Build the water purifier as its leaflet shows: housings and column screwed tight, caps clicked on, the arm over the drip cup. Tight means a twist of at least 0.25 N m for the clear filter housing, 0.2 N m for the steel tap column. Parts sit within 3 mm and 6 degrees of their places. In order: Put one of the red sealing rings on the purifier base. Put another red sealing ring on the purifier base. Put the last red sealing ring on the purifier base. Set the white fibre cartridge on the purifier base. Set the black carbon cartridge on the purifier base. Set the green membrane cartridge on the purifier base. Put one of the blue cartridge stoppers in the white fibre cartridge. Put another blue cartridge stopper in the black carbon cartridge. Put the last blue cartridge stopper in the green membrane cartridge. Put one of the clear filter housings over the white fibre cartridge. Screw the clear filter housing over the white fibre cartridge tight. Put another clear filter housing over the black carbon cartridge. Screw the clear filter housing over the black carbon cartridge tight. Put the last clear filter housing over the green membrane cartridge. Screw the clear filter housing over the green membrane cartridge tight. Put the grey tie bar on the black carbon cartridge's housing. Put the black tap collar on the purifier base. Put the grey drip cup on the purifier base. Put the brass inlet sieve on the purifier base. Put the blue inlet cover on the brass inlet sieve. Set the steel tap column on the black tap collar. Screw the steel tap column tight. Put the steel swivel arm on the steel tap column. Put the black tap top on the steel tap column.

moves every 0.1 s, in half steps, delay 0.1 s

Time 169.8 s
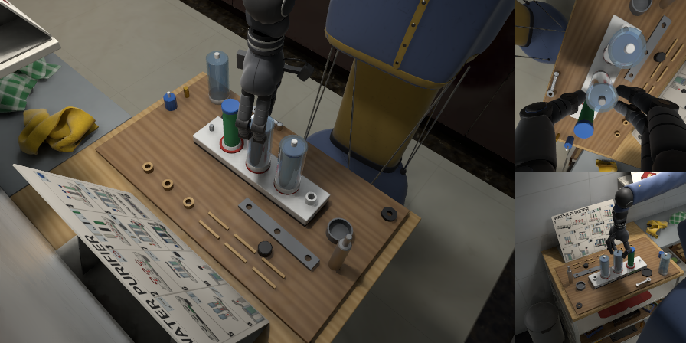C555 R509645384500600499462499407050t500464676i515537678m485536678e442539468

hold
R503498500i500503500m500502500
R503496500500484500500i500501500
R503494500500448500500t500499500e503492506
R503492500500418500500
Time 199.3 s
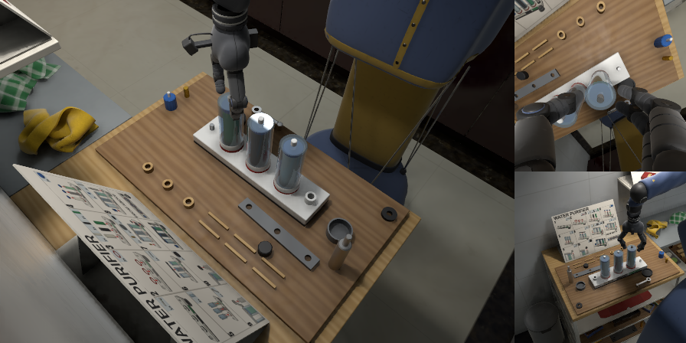C555 R493642398499600501458499591056t500460676i515539678m485539678e447517489

R503498503500406500500
R501498501500406500500e506492506
R501498501499406501500
R503498503499404501500t500502500i500497500m500498500e506490506
R503502503500404500500t500505500i500495500m500495500
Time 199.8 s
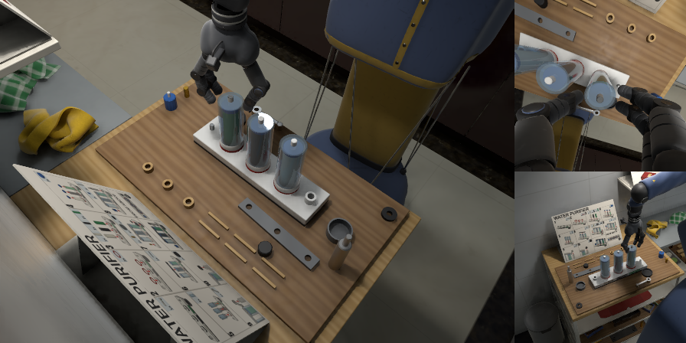C555 R493642399499600500403499523056t500460676i515539678m485539678e450513490

R501504501500406500500i500495500e504494501
R501504499500424500500t500505500i500495500m500495500
R503498500500460500500t500499500i500499500m500496500
Rt500501500i500499500m500501500
Rt500509498i500493498m500494499
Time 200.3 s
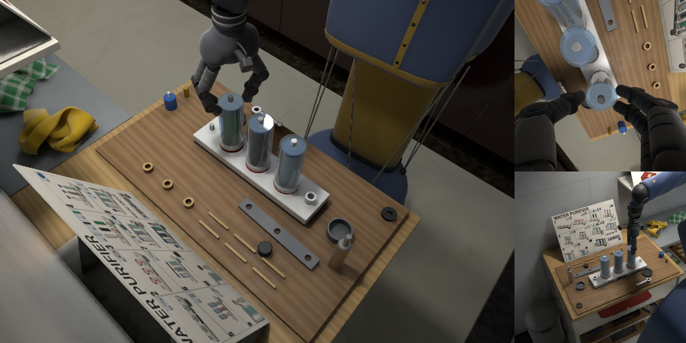C555 R493643399500600499408499462050t500463677i515536679m485534678e451512490

Rt500519495i500485496m500488497
R503498500500520500500t500526492i500479494m500481495
R503498500500556500500
R503498500500584500500i500479495m500481495e491512497
R503498500500594500500i500480495m500482495
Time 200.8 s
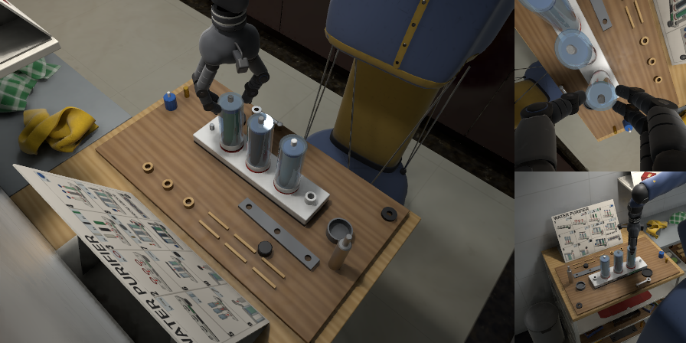C555 R493644399500600499401500489045t500465676i515534678m485532678e449513490

R504498499500596500500t500525492
R503498500500596500500e491516497
R501498499501596501500
R501498499501596501500
R501498499500594500500e487518499
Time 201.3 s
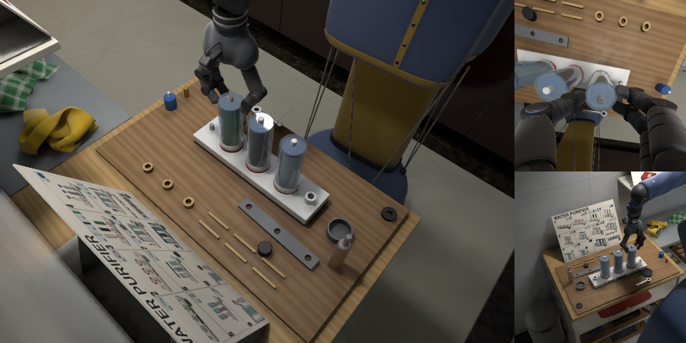C555 R493644398499600501430499571045t500465676i515534678m485532678e447517488

R500498500500594500500
R500498500500596500500e490516499
R500498500501596501500
R499498501501594501500
R499498501500594500500e489518503
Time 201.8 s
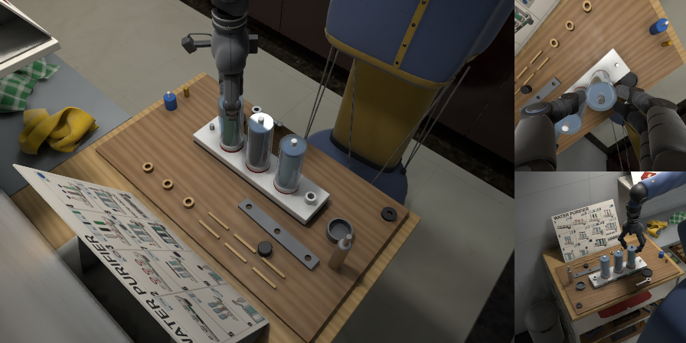C555 R493644398500600501512499599045t500465676i515534678m485532678e445521488

R500498503500596500500
R500498503501596501500e489516500
R499498504501594501500
R499498504501594501500e489516503
R499498504500596500500
